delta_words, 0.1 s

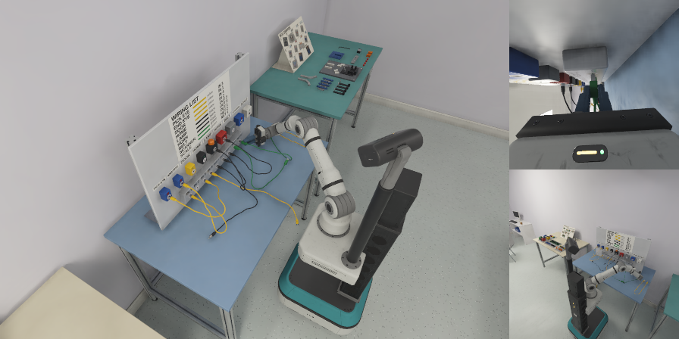R -52 1170 1340, -84 -1 -54, -1 100 0, 14. Base. Camera 1254, 0 72 69, 100 0 0

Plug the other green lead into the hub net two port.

R left 5 away 3 tipaway 0 close 14 B500500500
